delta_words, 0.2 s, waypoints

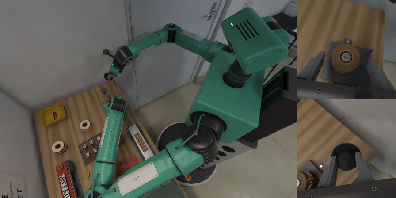R -242 684 632, -57 82 4, 12 4 99, 32. L -222 741 464, -39 73 56, 82 0 57, 79. Base. Camera 823, 1 83 55, 100 -1 0

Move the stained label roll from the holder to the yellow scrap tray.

R right 0 close 11 L left 9 down 25 away 12 tipaway 0 close 3 B500500500
